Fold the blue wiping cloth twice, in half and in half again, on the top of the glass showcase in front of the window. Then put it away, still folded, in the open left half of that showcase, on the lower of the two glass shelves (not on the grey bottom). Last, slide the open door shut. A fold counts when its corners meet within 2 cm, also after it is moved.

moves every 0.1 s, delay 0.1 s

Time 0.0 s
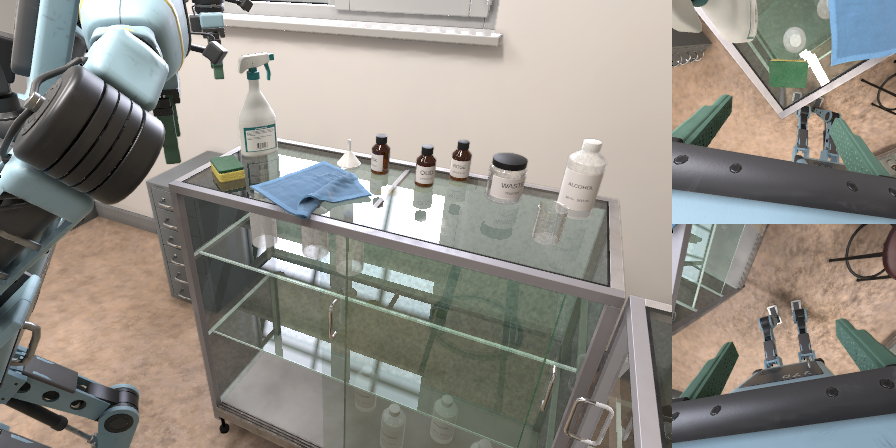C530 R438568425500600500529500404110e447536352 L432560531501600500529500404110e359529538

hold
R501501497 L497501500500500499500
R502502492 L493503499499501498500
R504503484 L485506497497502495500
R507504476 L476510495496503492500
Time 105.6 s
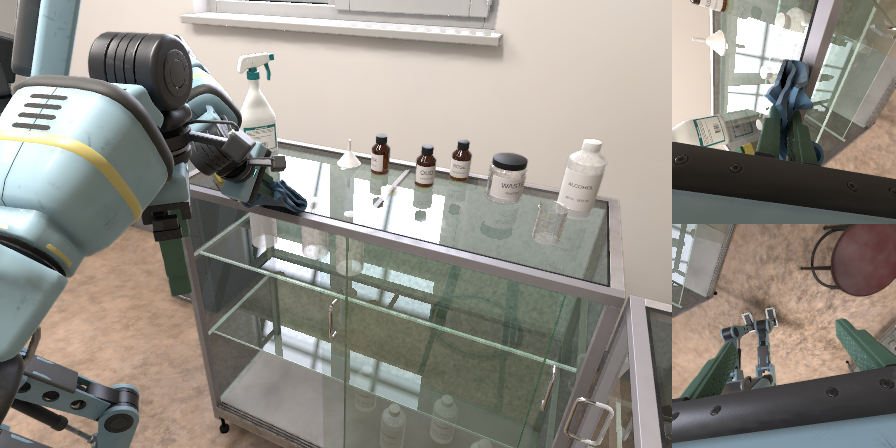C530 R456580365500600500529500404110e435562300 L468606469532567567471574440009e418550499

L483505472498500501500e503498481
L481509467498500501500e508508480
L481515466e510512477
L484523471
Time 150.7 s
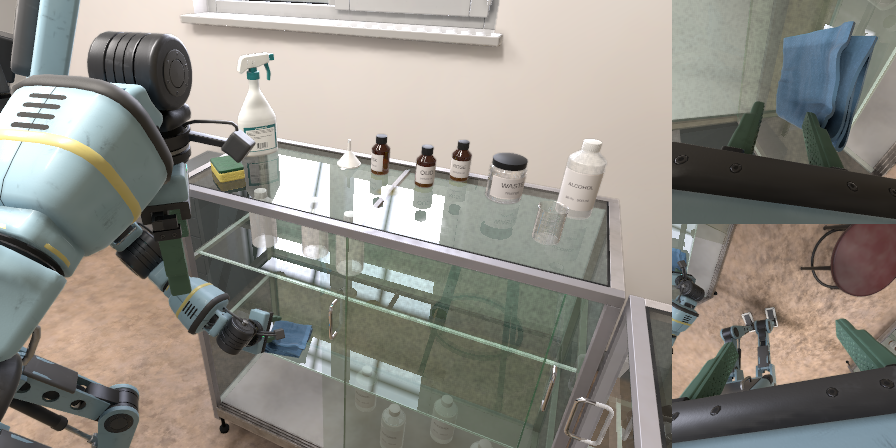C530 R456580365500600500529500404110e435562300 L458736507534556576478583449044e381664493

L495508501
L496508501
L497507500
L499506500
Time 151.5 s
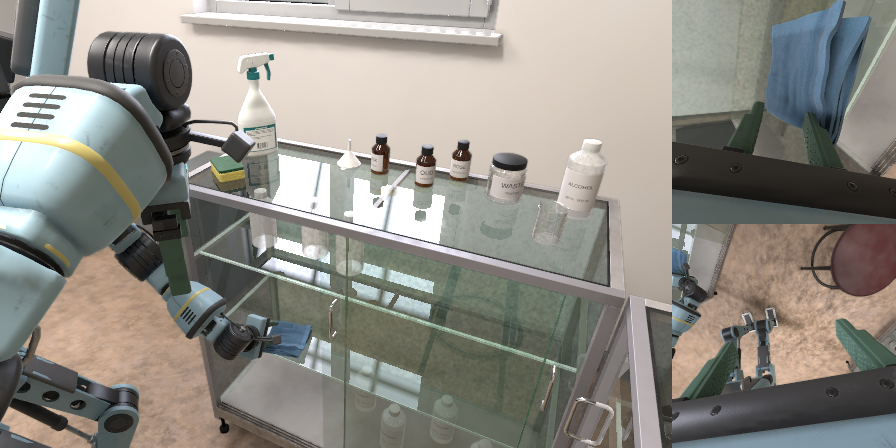C530 R456580365500600500529500404110e435562300 L457740507534556576478583449044e381664491

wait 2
L500502501
L501502503500501500500
L503502505500503500500
L504501508501504500500
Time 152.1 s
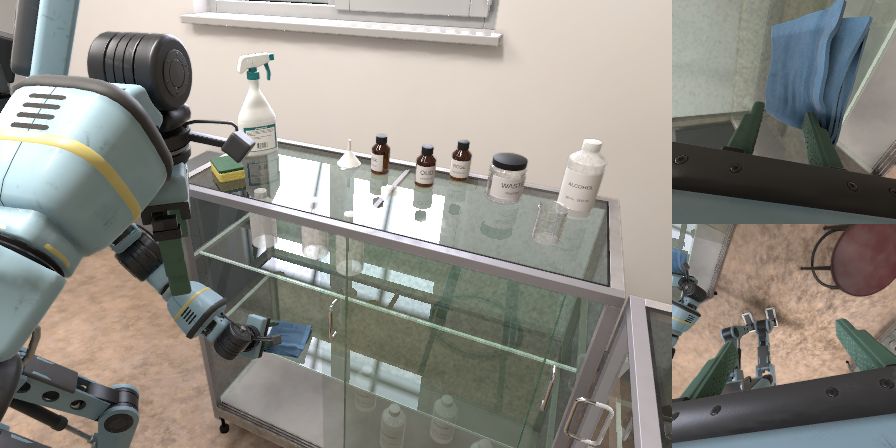C530 R456580365500600500529500404110e435562300 L457741508535556575477583449044e381664492

L504500510501504500500
L504500511500504500500
L504501510500504500500
L504501508501504500500
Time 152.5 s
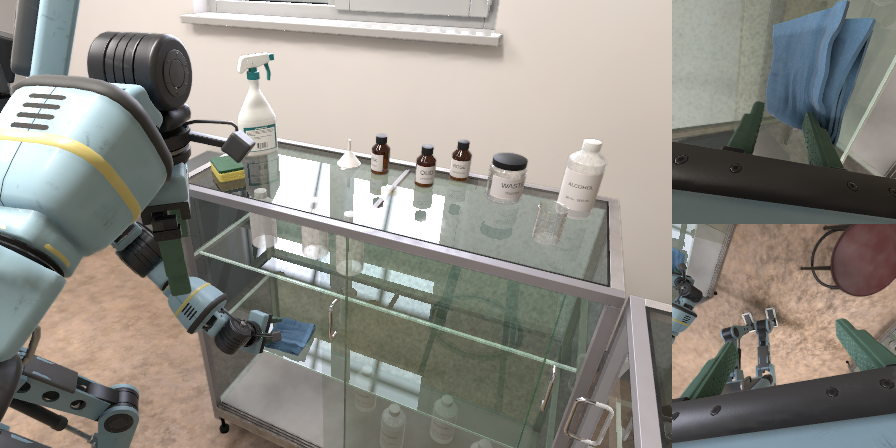C530 R456580365500600500529500404110e435562300 L459741513540555573474583451044e380663496

L503500506
L501500504500501499500
hold
hold
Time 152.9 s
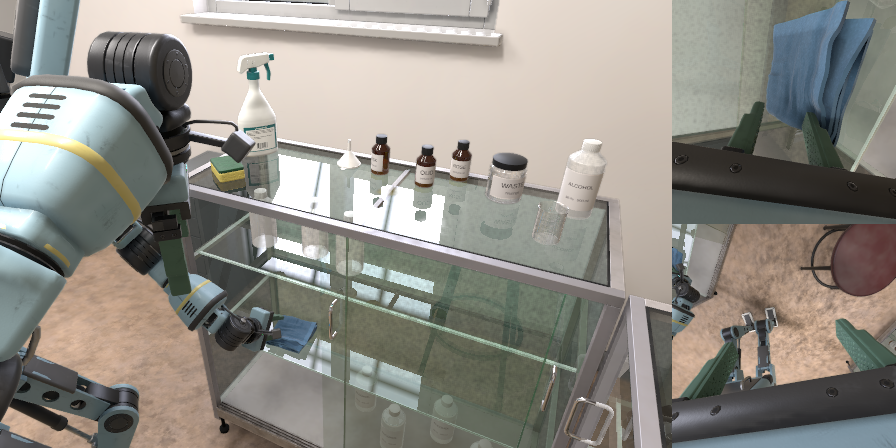C530 R456580365500600500529500404110e435562300 L459741514542555572473584452044e379663497

hold
L500498499
L500494499
L499489499500499501500
L498485498
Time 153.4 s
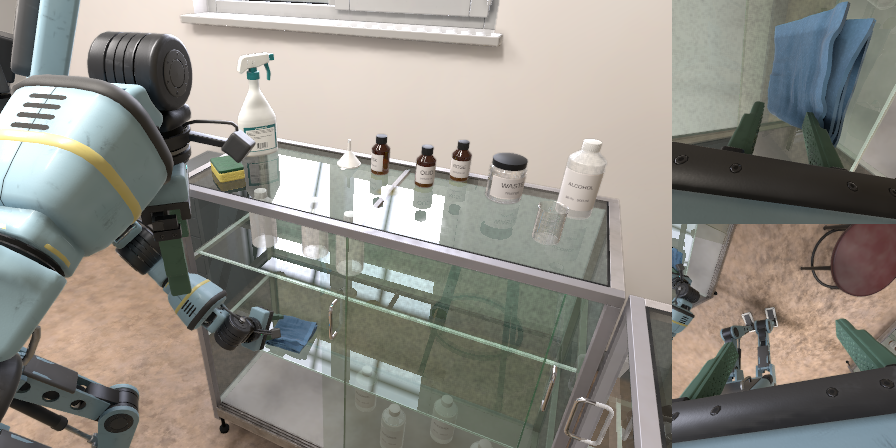C530 R456580365500600500529500404110e435562300 L459739514542555572473584452044e378663499

L497484492500499500500
L495487484499499500500
L492491475498500501500
L490494467498500502500e496503493
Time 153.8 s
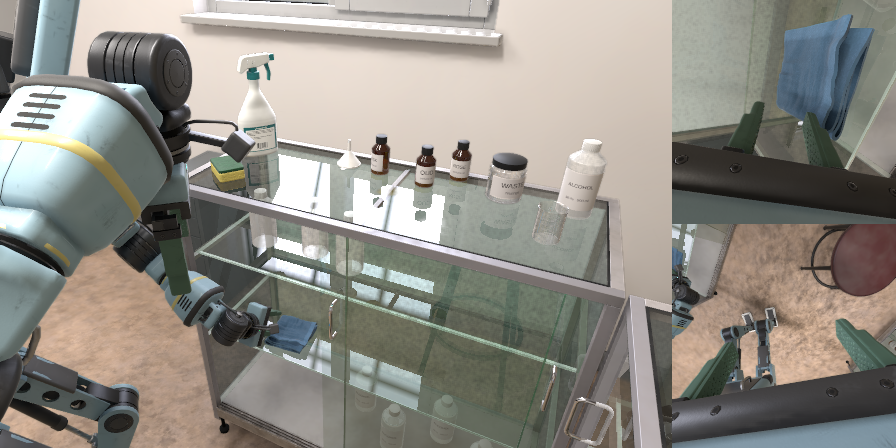C530 R456580365500600500529500404110e435562300 L458733509541556572473583451044e375665500

L489495461498500502500
L489495460497500501500
L489496460497500501500
L489496461497501502500
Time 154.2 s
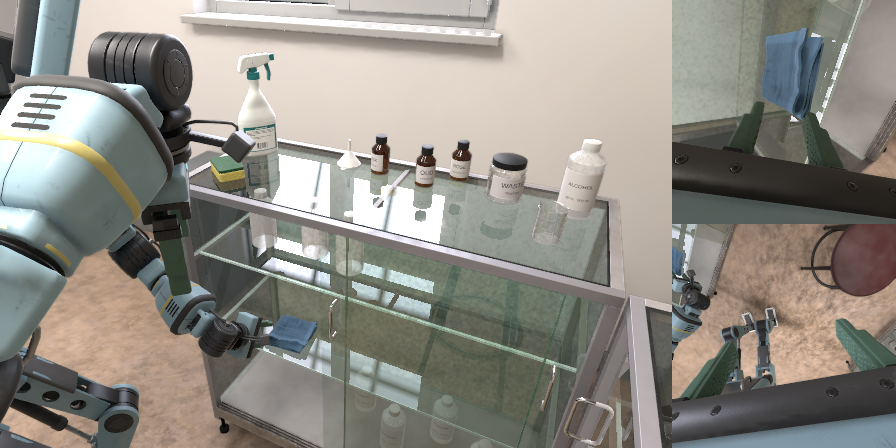C530 R456580365500600500529500404110e435562300 L453730492540560570471580448044e373667494

L489496461497501502500
L490497464498500501500
L492498472498500501500
L495498482
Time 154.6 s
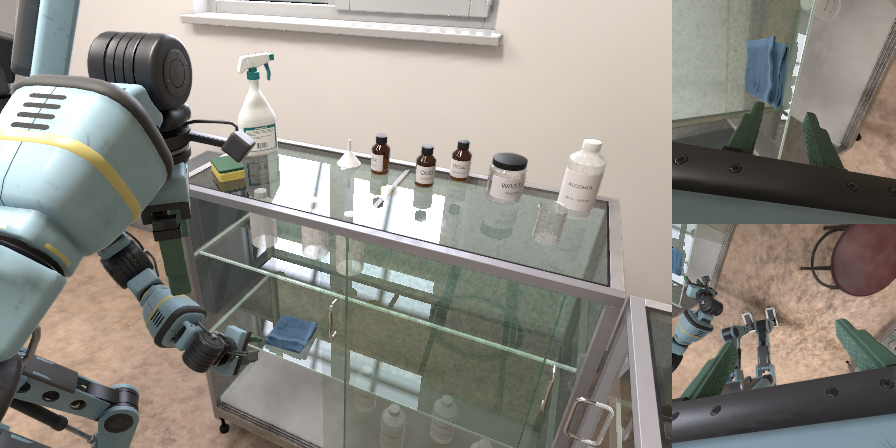C530 R456580365500600500529500404110e435562300 L448729475539563567469577445044e372668486

L498499492
L499500498
hold
hold
L508501507500501500500
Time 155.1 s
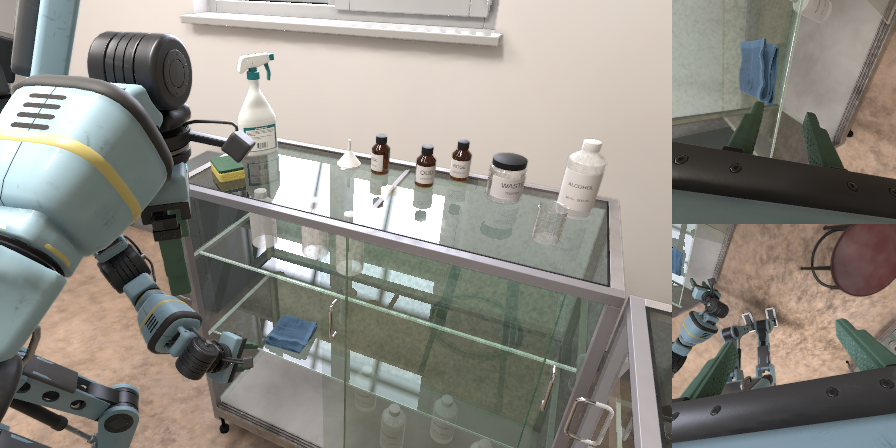C530 R456580365500600500529500404110e435562300 L447728472539564566468577444044e372668485

L517503515500503500500
L527504524500505500500e516493515
L534504530500506500500
L538504532500506500500
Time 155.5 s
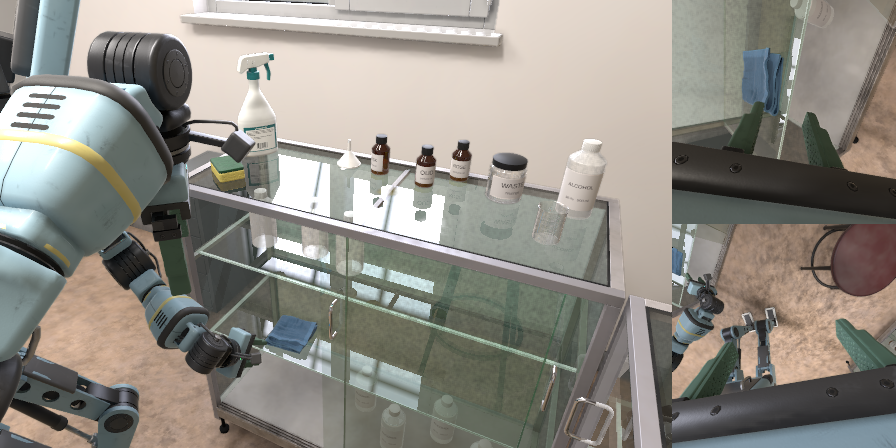C530 R456580365500600500529500404110e435562300 L456730480542564564465577446044e378665490

L537505532499506500500
L537504532499506500500
L536504531500506500500
L530506526500504500500
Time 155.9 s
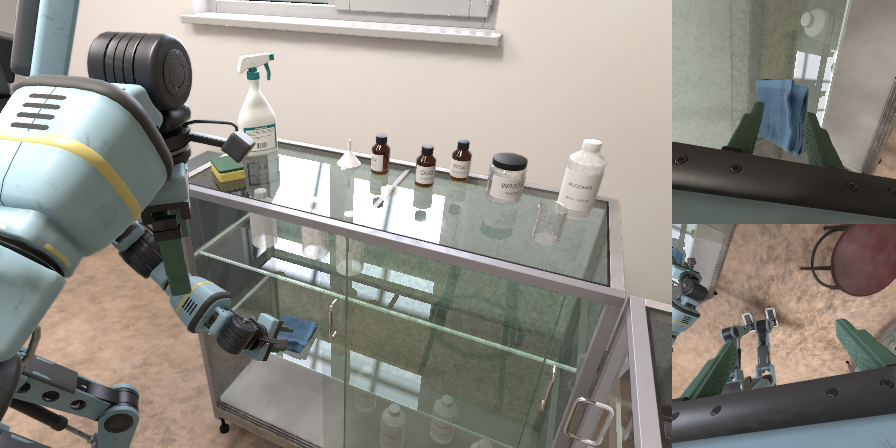C530 R456580365500600500529500404110e435562300 L473732495547564560461577449044e387660493

L522508522500503500500
L514509515
L507510508
L501510503
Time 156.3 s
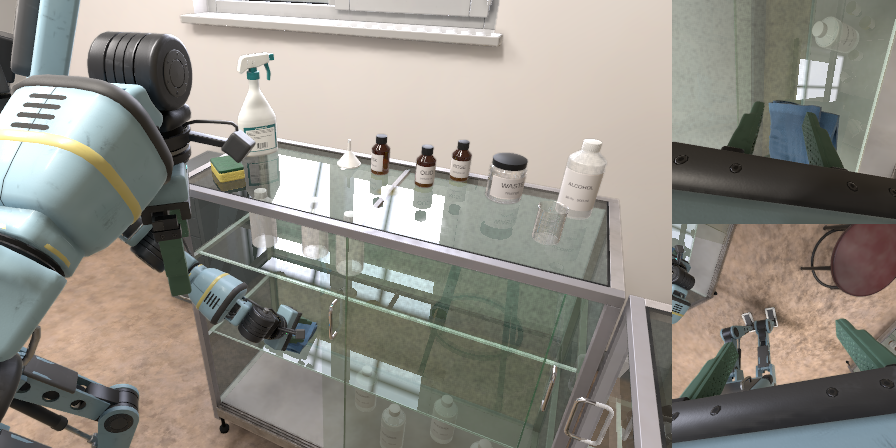C530 R456580365500600500529500404110e435562300 L481735503549564558459577451044e393657490

L498509499
L496509498
L496508498
L498507499
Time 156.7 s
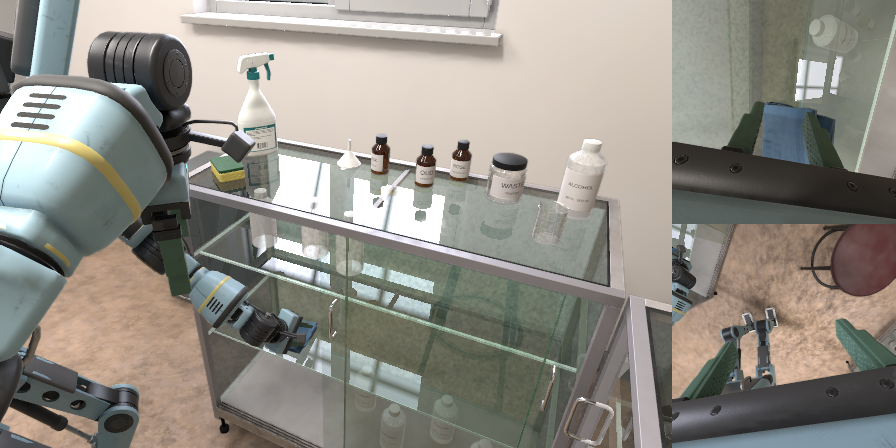C530 R456580365500600500529500404110e435562300 L480739503550564558459577451044e395656487

hold
L500499499
L499494499
L498487499
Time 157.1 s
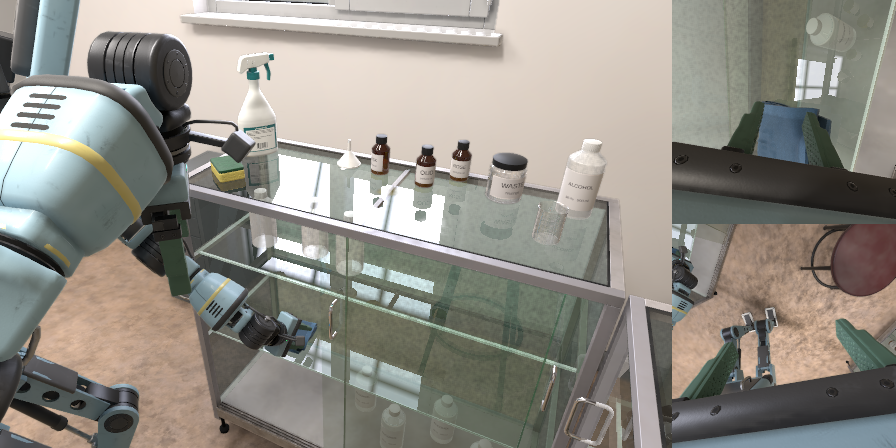C530 R456580365500600500529500404110e435562300 L480740503550564558459577451044e394657487

L495483496
L487485487500499500500
L479490477501499499500
L473493471501499499500e481510502
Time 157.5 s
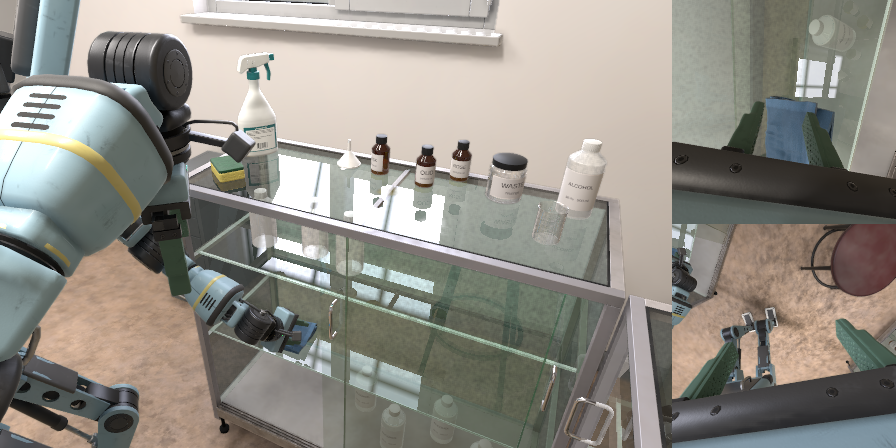C530 R456580365500600500529500404110e435562300 L476734498549564559459577450044e386661493

L470494469501498499500e482510499
L470494468501498499500
L471494468501499499500
L477495474501499499500
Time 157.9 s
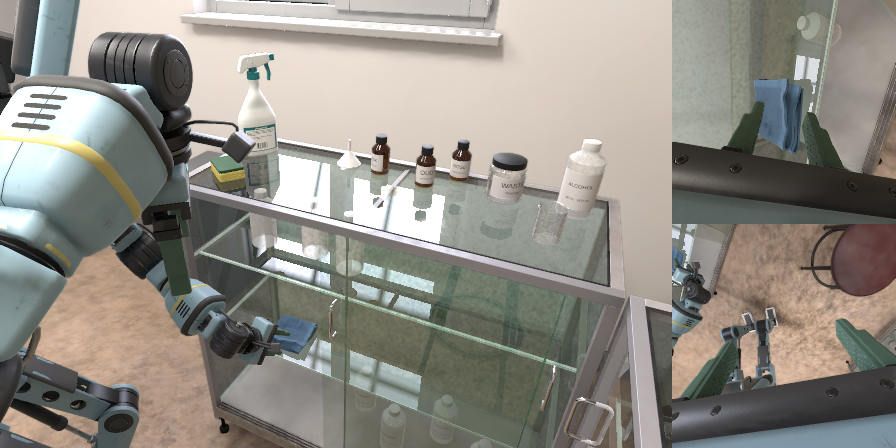C530 R456580365500600500529500404110e435562300 L463731485549563561461578451044e378665492

L484497482
L492499491
L498500497501500500500
hold
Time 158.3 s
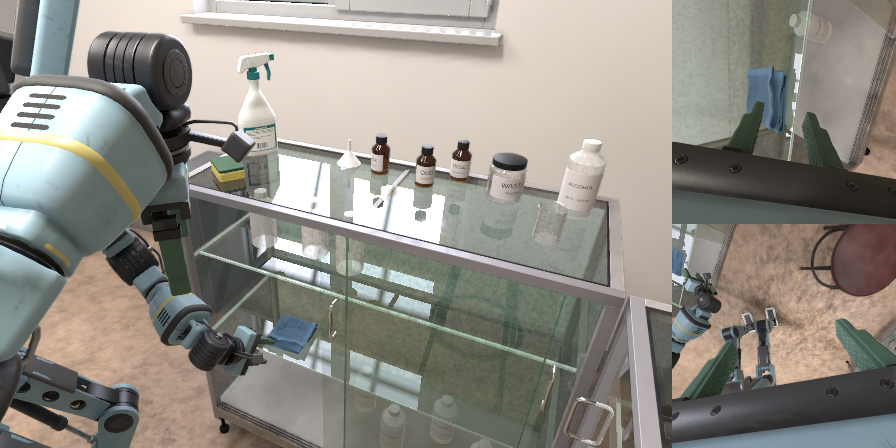C530 R456580365500600500529500404110e435562300 L457730478549562561462579451044e375666490

hold
L500500501
hold
L500498498499499499500
L501496494497497496500
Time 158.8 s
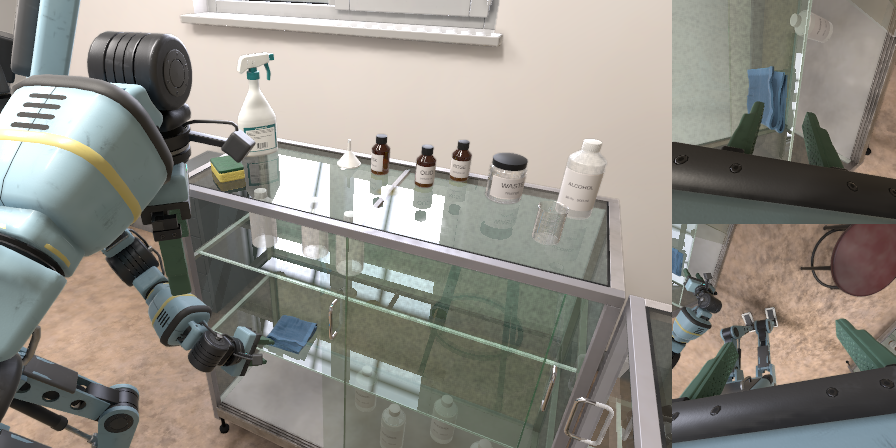C530 R456580365500600500529500404110e435562300 L457729478549562562463579451044e375666489

L502492487494495491500
L503487479491493486500
L503487480492493487500e501500494
L502493490e507497501
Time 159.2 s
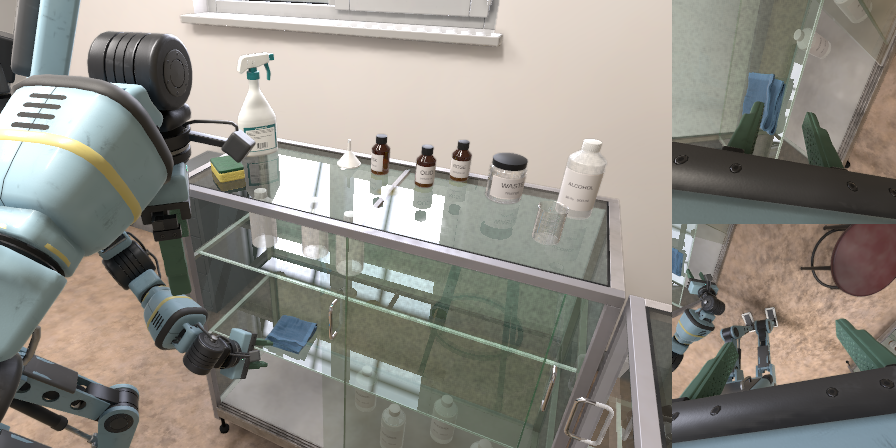C530 R456580365500600500529500404110e435562300 L458725470554559560481578440044e374667486

Le509496507
L501499499499499499490e509496507
L505489488494495491500e505498498
L510478477488491482500e502500488
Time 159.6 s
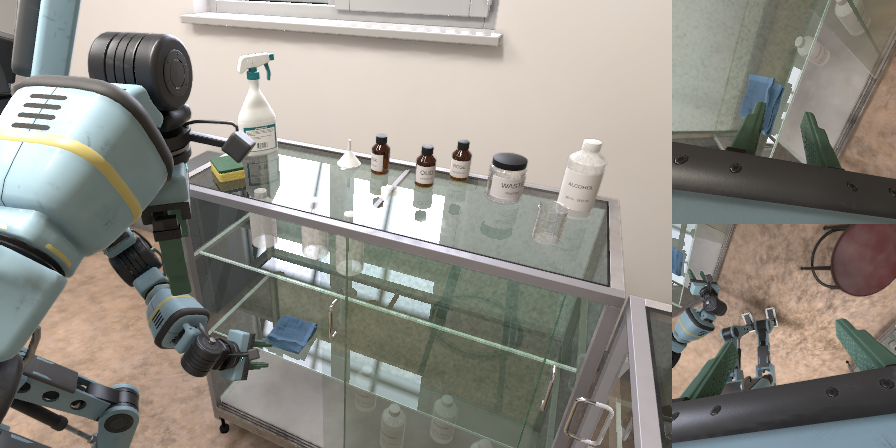C530 R456580365500600500529500404110e435562300 L459722468555558560489576436034e378666488

L516470475486488479500e503499484
L522466480486488479500e508497484
L527463483486488478500e512495485
L529461485486488478500
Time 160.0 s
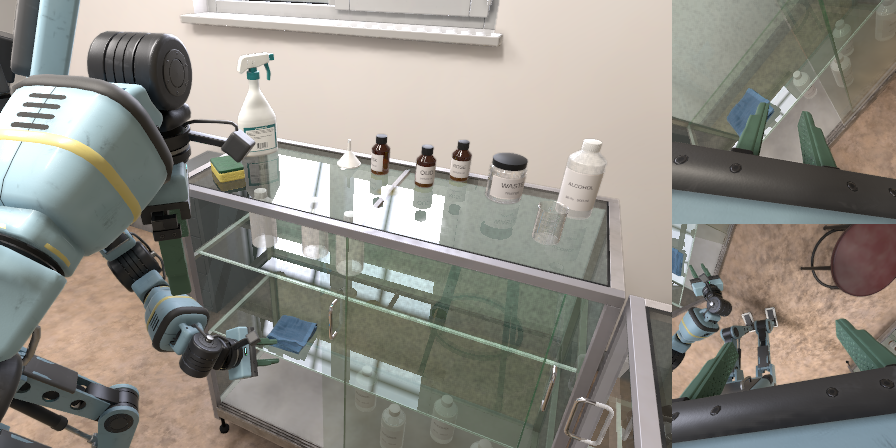C530 R456580365500600500529500404110e435562300 L468708458563551558525558422034e381664481

L530460485486488478500
L530460485486488479500e520488482
L530462486487489479500e523485483
L530466489487489479500
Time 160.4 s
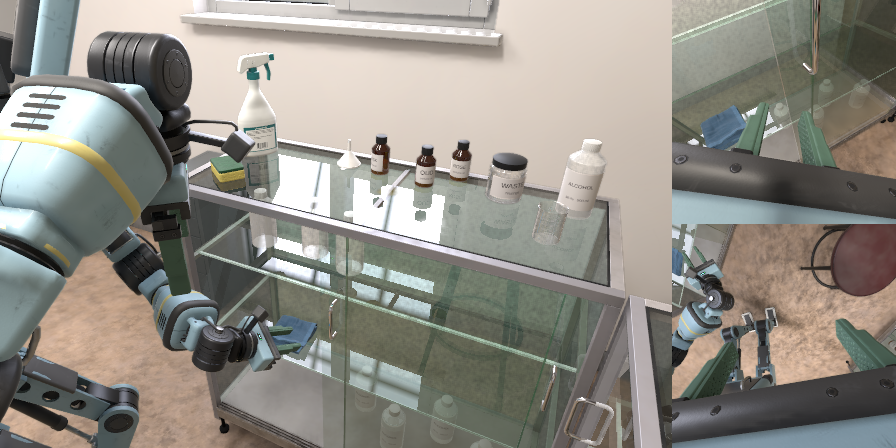C530 R456580365500600500529500404110e435562300 L482690452568542560554528420034e390659473

L528475493488490481500
L525484497490492485500
L519494501493494490500
L512500503496497494500e511491498
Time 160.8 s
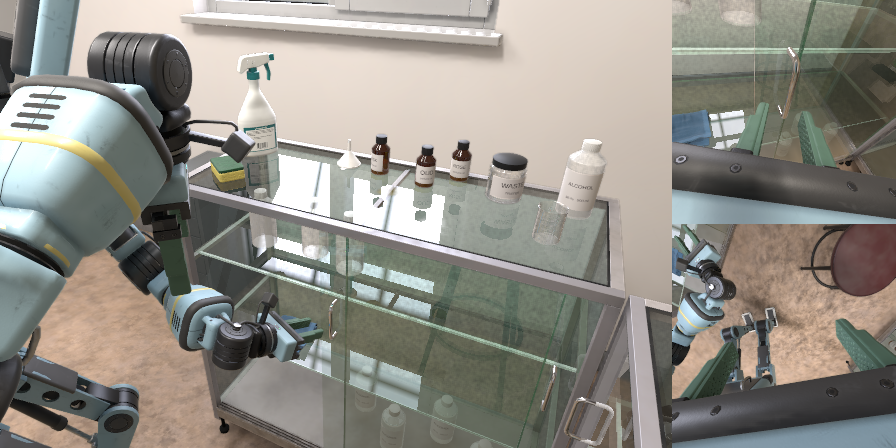C530 R456580365500600500529500404110e435562300 L492683450569535564567502426034e396653465

L506501503499499497500
hold
hold
L503502502
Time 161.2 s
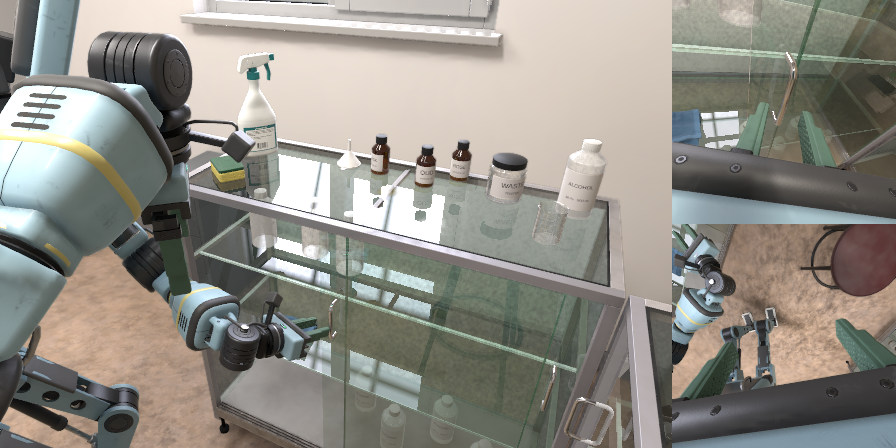C530 R456580365500600500529500404110e435562300 L494683451569534564568500427034e398652466

L507504506
L512505511
L515507514500500500493
L514507513
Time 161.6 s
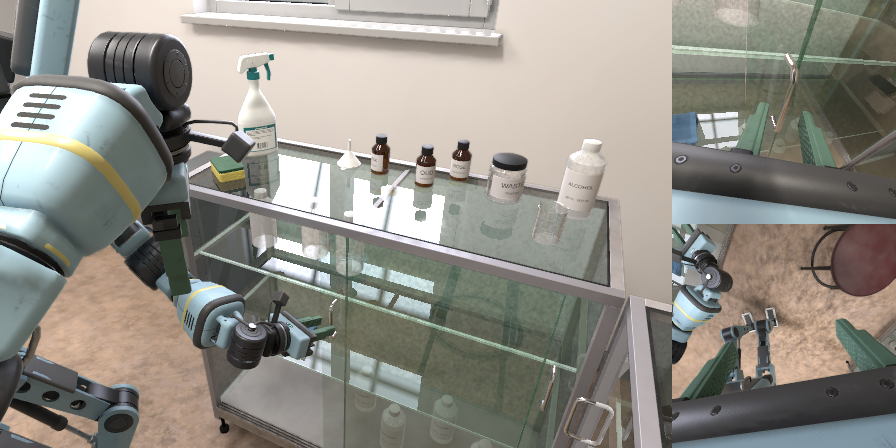C530 R456580365500600500529500404110e435562300 L499685455569534564568500427028e401650466

L511506509
L506503505
hold
hold
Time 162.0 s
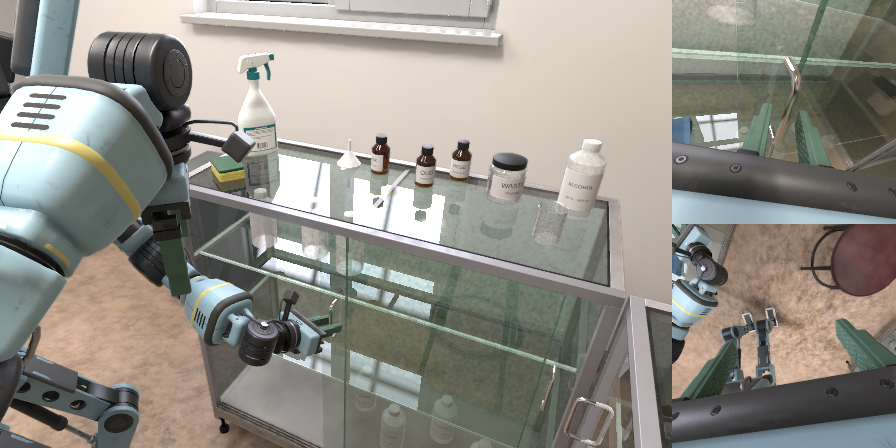C530 R456580365500600500529500404110e435562300 L502687458569534564568500427027e403648466

L500500500500500500487
hold
hold
L500501500
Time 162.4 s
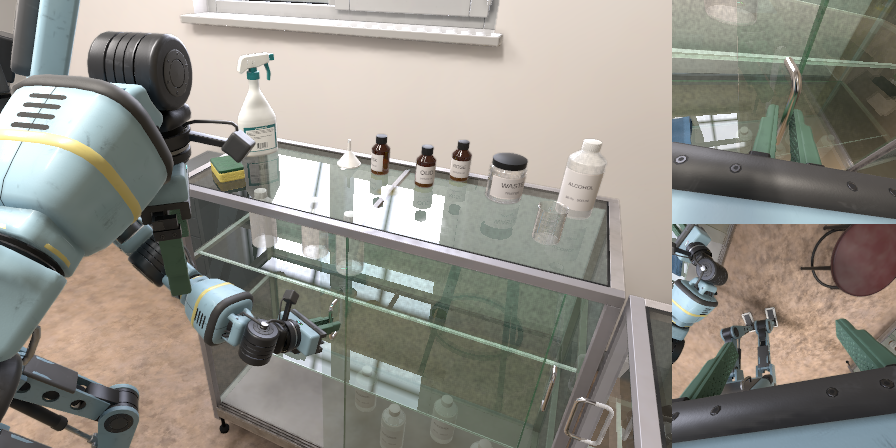C530 R456580365500600500529500404110e435562300 L502687458569534564568500427014e403648466

L500501500500500500486
L499500501
L496499503
L488499506
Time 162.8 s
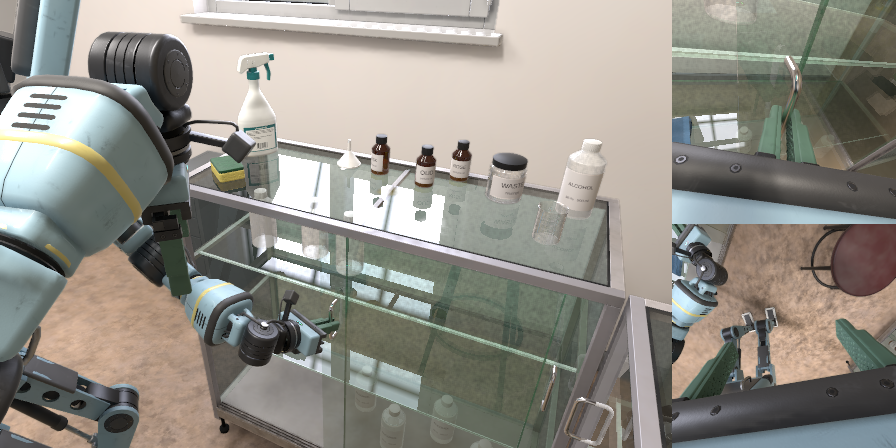C530 R457581365500600500529500404110e435562300 L502687458569534564568500427008e402649466

L479499511
L468499516
L460499520500499500500
L455499523e467524538
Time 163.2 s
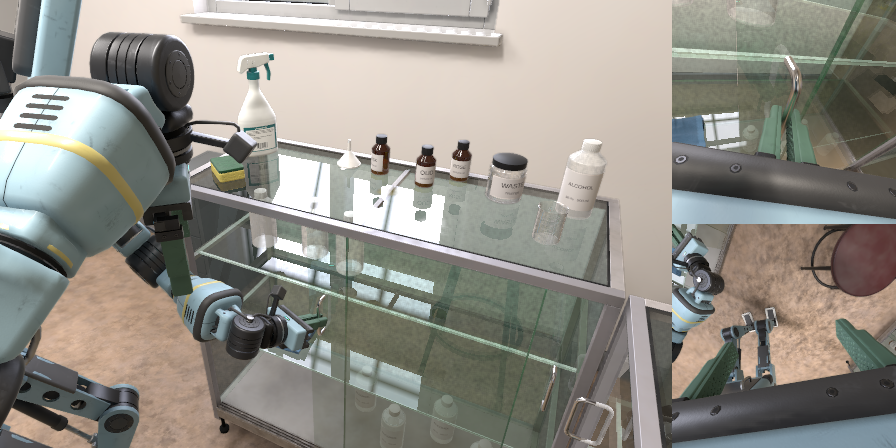C530 R457581365500600500529500404110e435562300 L491687464570535563567500426008e392658478

L453499524e466520537
L452499524e464516534
L452499525e463512531
L451499525e463509530
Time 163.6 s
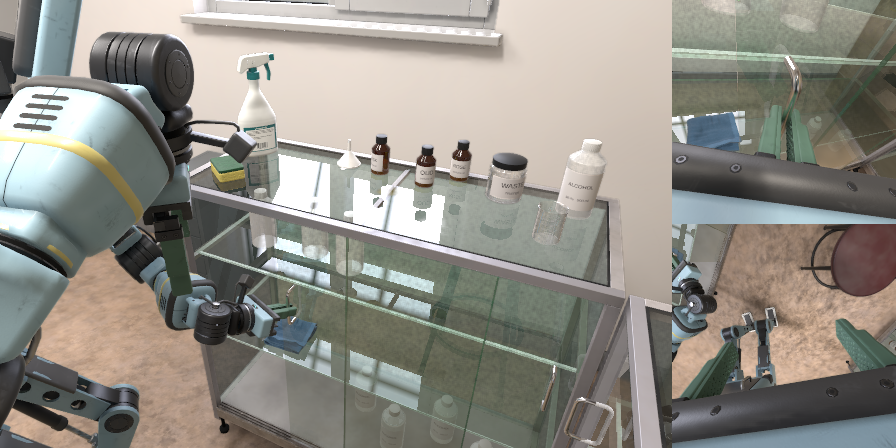C530 R457580365500600500529500404110e435562300 L471687473570535562567500426008e377665493

L451499525e463507530
L452498525e463504529
L452498524e462501528
L452498525e462498528
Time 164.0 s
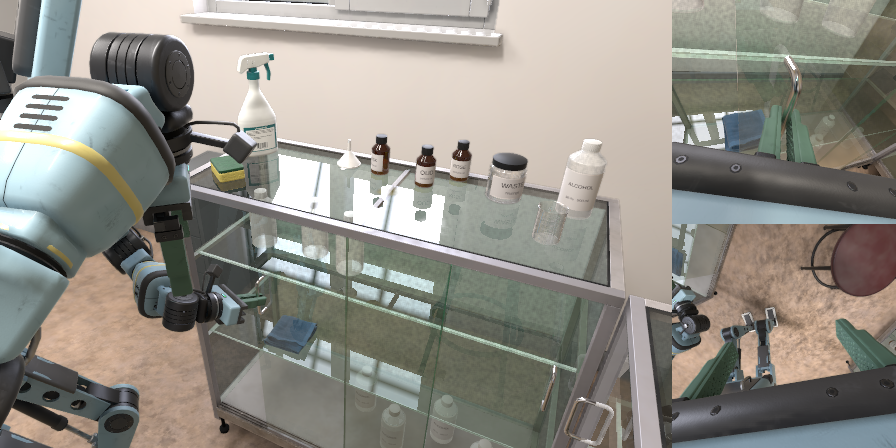C530 R457581365500600500529500404110e435562300 L452687483570535563567500426008e361667506

L451498525e462495528
L451498525e463492528
L452498524e463488527
L453498524e464486526
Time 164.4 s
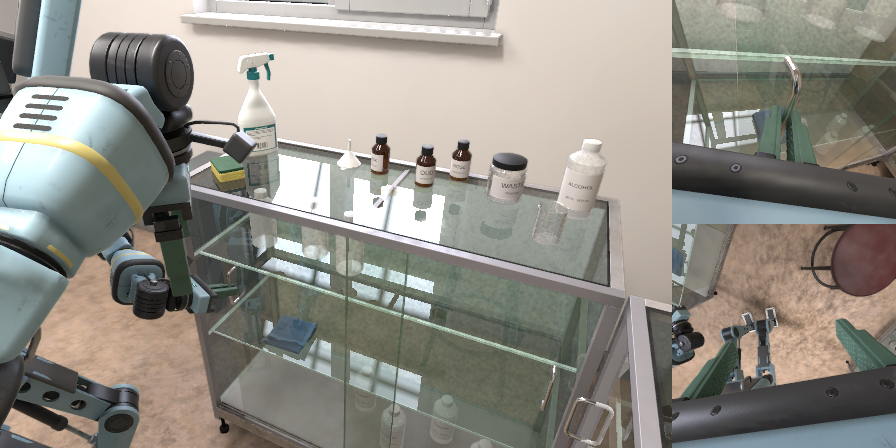C530 R457580365500600500529500404110e435562300 L432687492570535563567500426008e345663518

L456498523e467484524
L462498519e473485520
L470498515
L478498512
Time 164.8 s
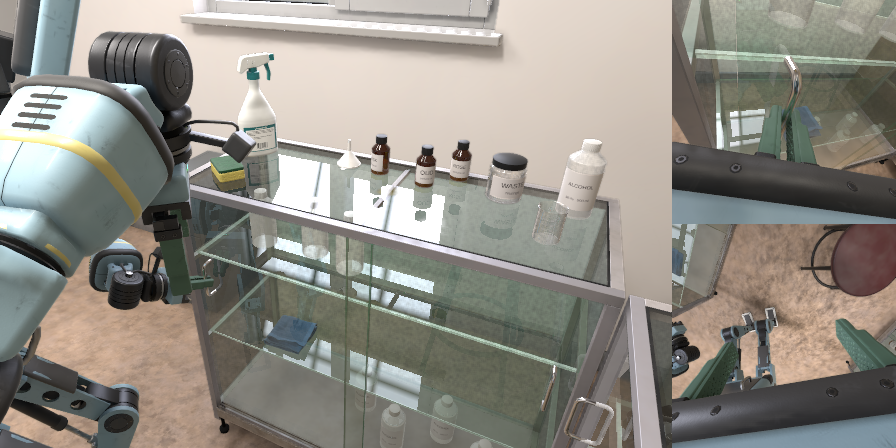C530 R457581365500600500529500404110e435562300 L417687500570535563567500426008e334657527

L482498509
L487498507
L490498505
hold
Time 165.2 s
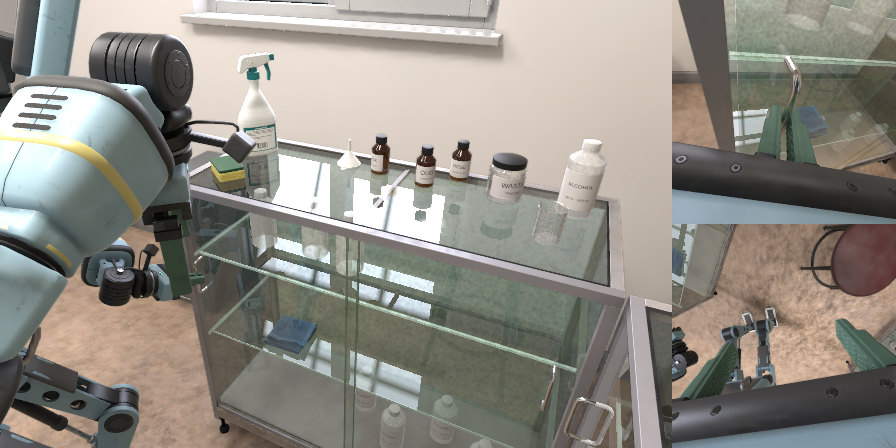C530 R457581365500600500529500404110e435562300 L413687502570535563567500426008e330654529

hold
hold
L495498503
L494498503
hold
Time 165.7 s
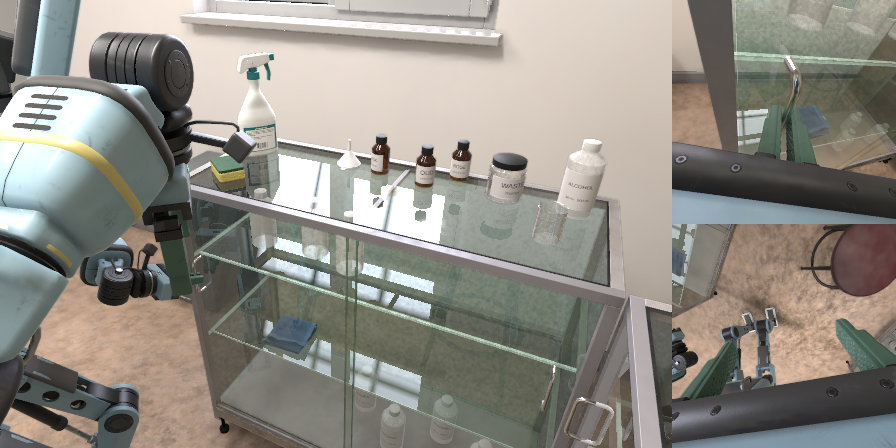C530 R457581365500600500529500404110e435562300 L412687502570535563567500426008e330654530

hold
L496498503
L497498502500499500524
L498498501
L500498500
hold
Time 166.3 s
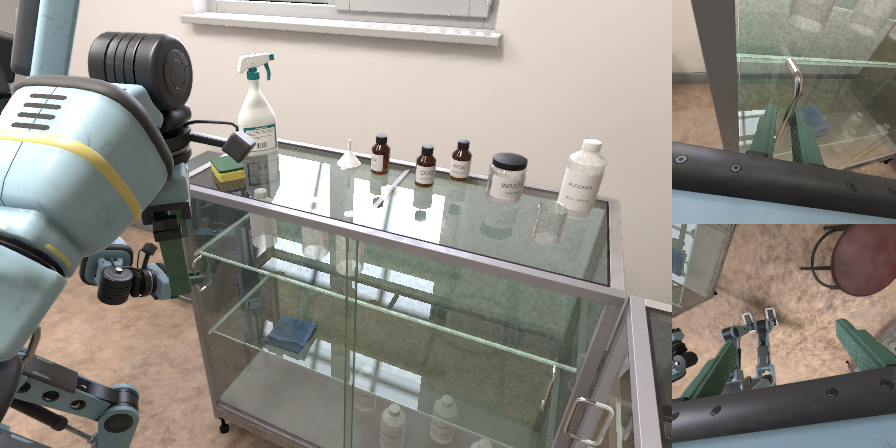C530 R456580365500600500529500404110e435562300 L412687502569535563567500426031e330654530

L501500499
L497498496
L491496492500499500538
L485493487
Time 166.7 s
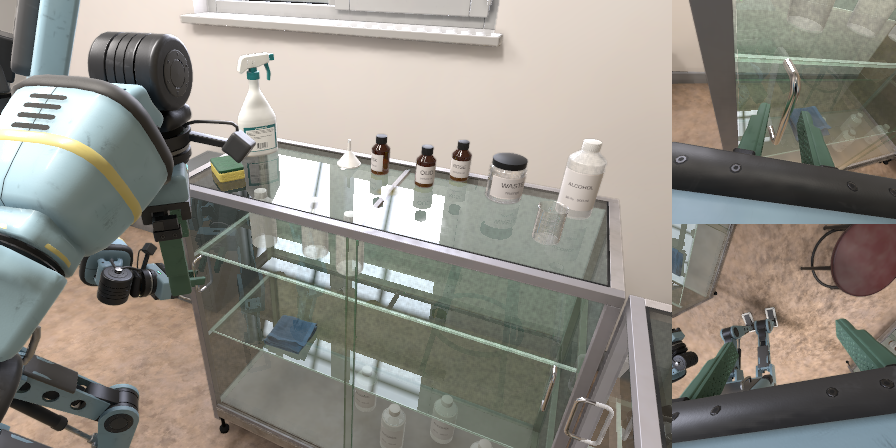C530 R456580365500600500529500404110e435562300 L411686501569535564568500427032e329655528

L480489481
L476487478e476506481
L476488478e467505475
L481490483501500499500e471503477
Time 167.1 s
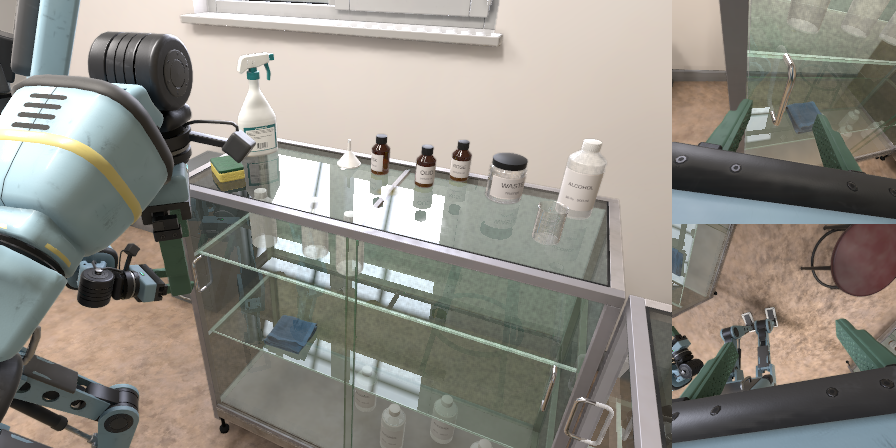C530 R457581365500600500529500404110e435562300 L402682492569535564568500427070e320657520

L488493489e478501483
L494497495e488500490
hold
hold
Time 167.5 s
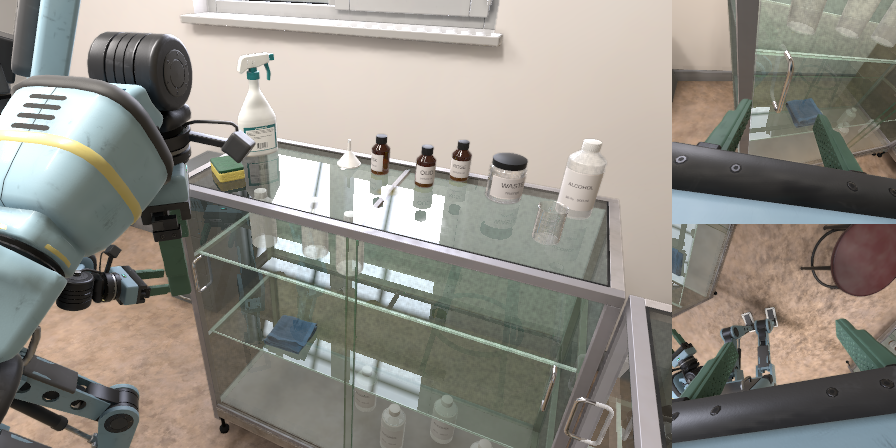C530 R456580365500600500529500404110e435562300 L397679488569534564568500427070e314657515

hold
hold
hold
hold
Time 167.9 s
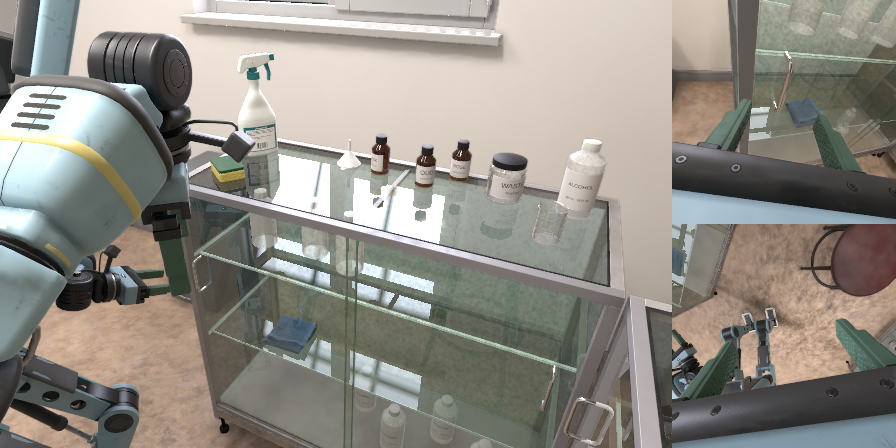C530 R456580365500600500529500404110e435562300 L397679488569534564568500427070e314657516

hold
hold
hold
hold
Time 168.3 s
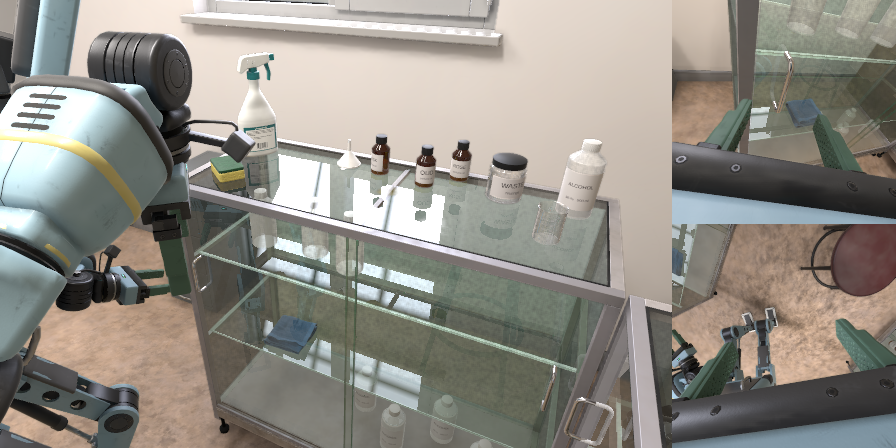C530 R456580365500600500529500404110e435562300 L397679488569534564568500427070e314657516

done
